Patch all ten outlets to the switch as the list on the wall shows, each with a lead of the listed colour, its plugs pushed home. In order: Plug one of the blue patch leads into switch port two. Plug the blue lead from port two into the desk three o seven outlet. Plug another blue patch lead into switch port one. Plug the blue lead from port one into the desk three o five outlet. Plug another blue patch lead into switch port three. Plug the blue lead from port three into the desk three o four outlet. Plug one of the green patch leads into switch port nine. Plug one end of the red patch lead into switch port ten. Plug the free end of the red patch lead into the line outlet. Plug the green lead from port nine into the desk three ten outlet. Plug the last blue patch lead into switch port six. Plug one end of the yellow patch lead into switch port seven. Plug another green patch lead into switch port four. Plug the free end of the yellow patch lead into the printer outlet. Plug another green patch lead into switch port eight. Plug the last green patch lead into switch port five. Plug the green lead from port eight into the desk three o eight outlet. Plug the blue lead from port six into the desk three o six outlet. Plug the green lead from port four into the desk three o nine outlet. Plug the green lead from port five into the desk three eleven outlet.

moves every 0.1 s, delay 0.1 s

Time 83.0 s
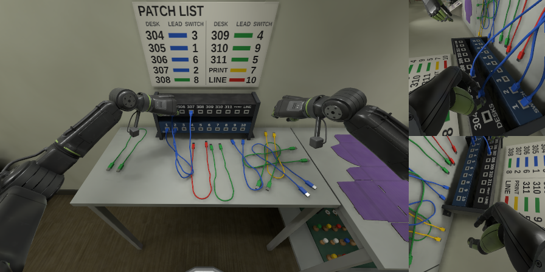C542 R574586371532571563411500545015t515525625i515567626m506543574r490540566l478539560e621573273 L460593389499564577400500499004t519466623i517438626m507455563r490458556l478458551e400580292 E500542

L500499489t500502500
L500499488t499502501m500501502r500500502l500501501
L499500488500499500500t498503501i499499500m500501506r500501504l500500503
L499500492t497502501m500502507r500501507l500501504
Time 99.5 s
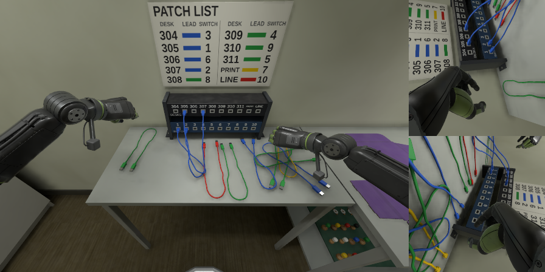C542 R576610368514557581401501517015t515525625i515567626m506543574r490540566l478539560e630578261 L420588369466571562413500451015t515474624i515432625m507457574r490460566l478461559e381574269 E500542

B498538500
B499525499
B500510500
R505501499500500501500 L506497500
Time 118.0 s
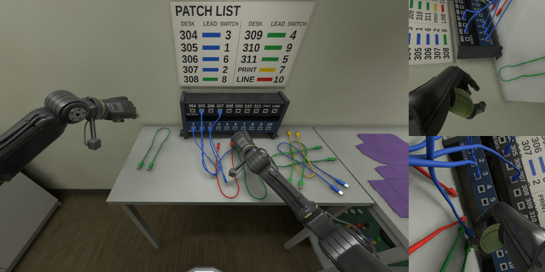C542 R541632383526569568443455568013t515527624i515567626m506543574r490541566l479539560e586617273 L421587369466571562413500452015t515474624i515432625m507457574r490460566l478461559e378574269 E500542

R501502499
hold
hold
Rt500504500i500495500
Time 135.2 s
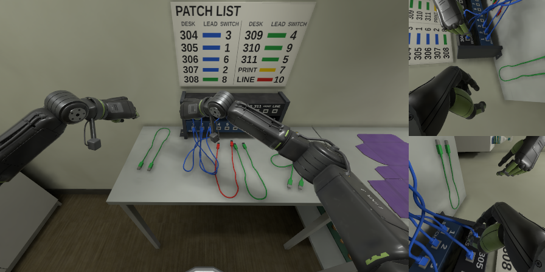C542 R485594384499564577400500499007t516531624i516561625m506545563r490543556l478542551e570577308 L421587369466571562413500452015t515474624i515432625m507457574r490460566l478461559e378574269 E500542

Rt499500501i500502500m500498508r500498504l501499504
Ri500501500m500499505r500498506l501499506
Rt499503500i500495500m500499507r500499506l501499505
Rt499505500i500496500
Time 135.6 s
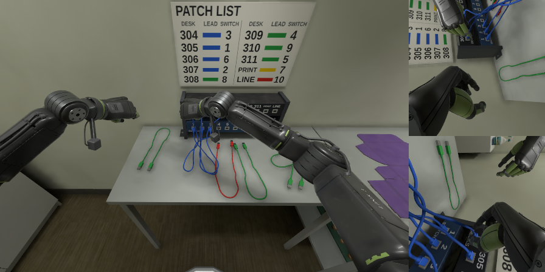C542 R485594384498564577400500498007t515531624i516562625m507544571r490540563l479540558e570576308 L421587369466571562413500452015t515474624i515432625m507457574r490460566l478461559e378574269 E500542

Rt499505500i500495500
Rt500504500i501495500r500500501
Rt500499500
Ri500495500
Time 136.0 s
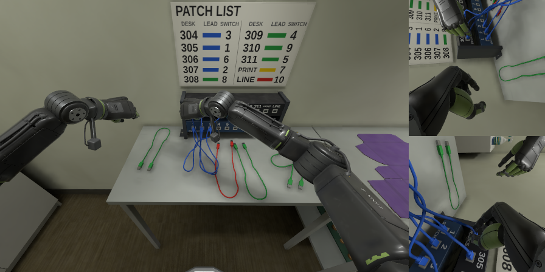C542 R485594384498564577400500498000t515535625i516556626m507544574r490540566l479539560e570576308 L421587369466571562413500452015t515474624i515432625m507457574r490460566l478461559e378574269 E500542

Rt500501500i500496500
Rt502517495i503485494m500500498r500500499l500500499
Rt504532486i506472484m500500497r500500497l500500497
Rt506543477i509462474l501500497
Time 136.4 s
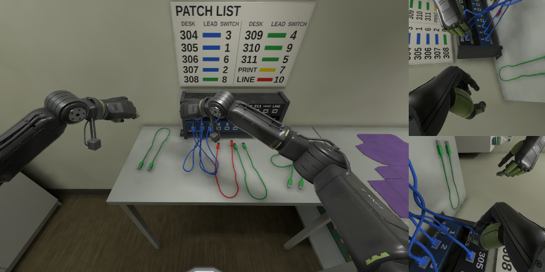C542 R485594385498564577400500498000t515537624i518552626m507544573r490540565l479539559e570576308 L421587369466571562413500452015t515474624i515432625m507457574r490460566l478461559e378574269 E500542

Ri507462474m500500497r500500497
Rt505537480i507465478m500500497r500500497l501501497
Rt504530486i506471484m500500497
Rt503522491i504478490m500500497r500500497
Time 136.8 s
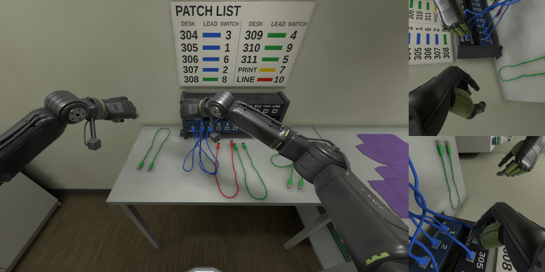C542 R485594384498564577400500498000t515538624i517553625m507544569r490540561l479540555e570576308 L421587369466571562413500452015t515474624i515432625m507457574r490460566l478461559e378574269 E500542

Rt502519493i503481492m500500497r500500497l500500498
R501498500m500500497l500500498
R501499503i504480491m500500497r500501497l500500498
R501499506
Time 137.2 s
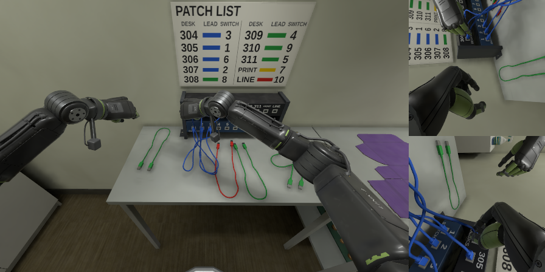C542 R485594385498564577400500498000t515538624i517553626m507544566r490540558l479540553e569576308 L421587369466571562413500452015t515474624i515432625m507457574r490460566l478461559e378574269 E500542

R502499509t503525490i504476489m500501497l500501499
R503499511t504529487i506473486r499501499
R504499512t504532485i506469483l500501499
R505499513t504535482i507466480r500501499l500501499
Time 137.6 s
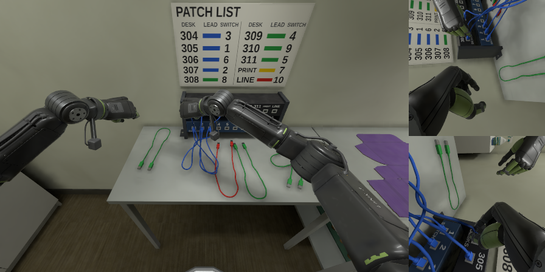C542 R484594388498565576400500497000t516538624i517553626m507545563r490542557l478541551e568576310 L421587370466570562413500452015t515474624i515432625m507457574r490460566l478461559e378574270 E500542

R504500512t505539479i508463476r500502499
R504499511501501500500t505540477i508461474
R504499511
hold
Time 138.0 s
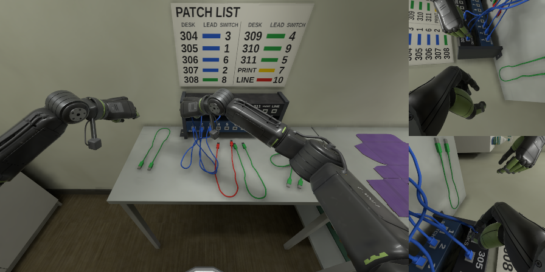C542 R484594388498565576400500498000t516539624i517553626m507545563r490543556l478542551e567576310 L421587370466570562413500452015t515474624i515432625m507457574r490460566l478461559e378574271 E500542

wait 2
R503499505t504535481i507465478m500500501r500499501l500500501
R502498499t501518492i503483491m500499505r500498503l501499503
R501498499t499496499i499506498m500499509r500499505l501498507
R501495497t500487501i499515500m500499509r500498506l500498505
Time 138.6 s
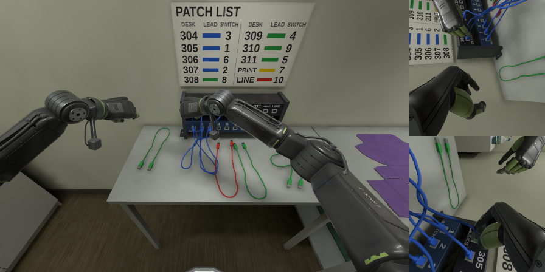C542 R485594387499564576400500498000t515538624i516553625m507544565r490542558l478541553e568576309 L421587369466571562413500452015t515474624i515432625m507457574r490460566l478461559e378574269 E500542

R503482483t499486501i498517500m500500503r500499504l500499503
R509471469500499500500t499488501m500500502r500500502l500500502
R527478475499498500500t500496500i500504500m499500502r500500502
R545492488498497500500r500500502
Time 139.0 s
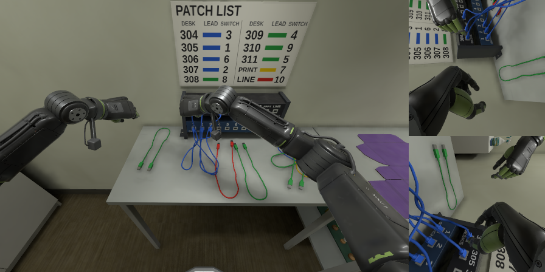C542 R490585378497564577400500497017t515524624i515570625m507544572r490541563l478540558e577574307 L421587369466570562413500452015t515474624i515432625m507457574r490460566l478461559e379574269 E500542

R554499496497497500500t500501500i500498500r500500502l501500501
R555501499497497500500t500501500m500500501r500500502
R555501499497497500500l500500501
R553503497498497500500r500499501
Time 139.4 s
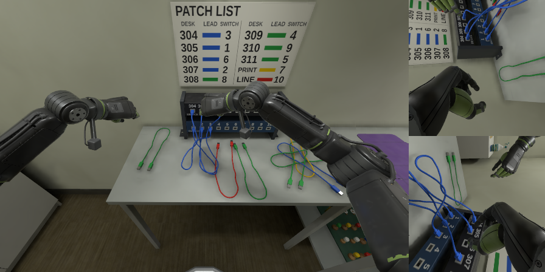C542 R510586377494567574400500493016t515525624i515569625m506543574r490541565l479540559e594574300 L421587369466571562412500452015t515474624i515432625m507457574r490460566l478461559e378574269 E500542

R548513497498497500500e529503479
R543526498498498500500
R537536499498498499500
R532541499
